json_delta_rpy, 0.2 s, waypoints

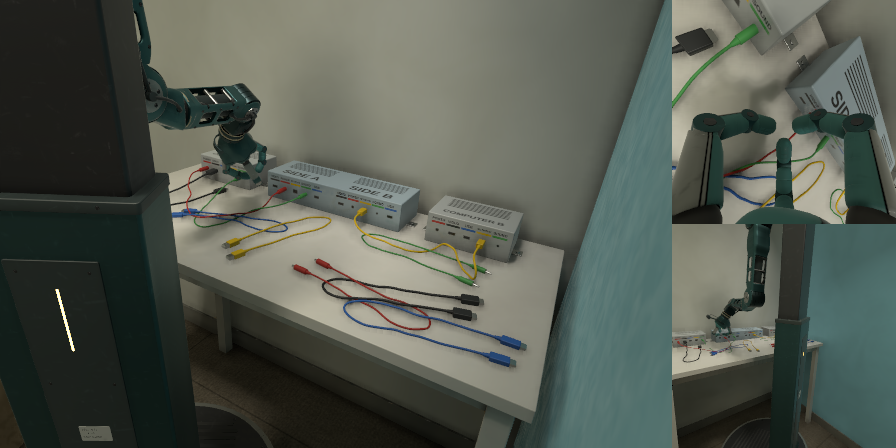R 437 -162 76, 46 -33 -83, -19 -94 27, 21, tips 0 -19 136, 17 10 137, -16 9 136. Base. Camera -635 -320 454, 90 -5 -43, -3 -100 5

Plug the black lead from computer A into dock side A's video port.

{"arm": {"position": {"x": 30.2, "y": 61.2, "z": -3.1}, "rotation": {"roll": 4.5, "pitch": 6.5, "yaw": -1.5}, "thumb": {"thumb_x": 0.0, "thumb_y": -0.1, "thumb_z": -0.1}, "index": {"index_x": 0.2, "index_y": -0.1, "index_z": -0.1}, "middle": {"middle_x": -0.3, "middle_y": -0.4, "middle_z": -0.1}}}
